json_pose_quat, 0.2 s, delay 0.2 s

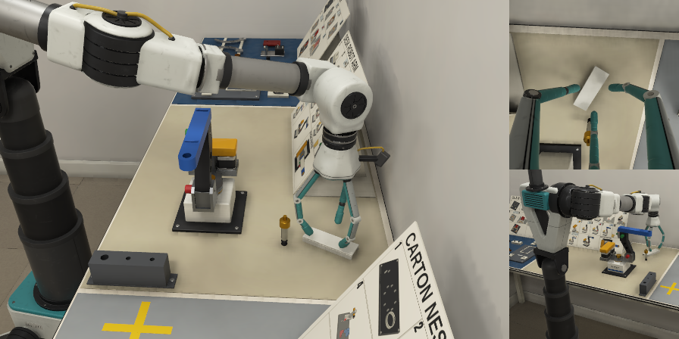R 740 -108 48, -1 0 -100, -33 -94 0, 66, tips 0 -39 199, 34 20 200, -34 20 200. Base. Camera 764 -874 686, -19 82 -55, 98 22 -1
{"arm": {"position": [0.740, -0.108, 0.048], "rotation": [0.000, -0.986, 0.167, 0.003], "gripper": 0.066, "thumb": [0.000, -0.039, 0.199], "index": [0.034, 0.020, 0.200], "middle": [-0.034, 0.020, 0.200]}, "base": [0.000, 0.000, 0.000]}

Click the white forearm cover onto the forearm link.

{"arm": {"position": [0.740, -0.108, 0.042], "rotation": [-0.002, -0.986, 0.168, 0.001], "middle": [-0.035, 0.019, 0.200]}}
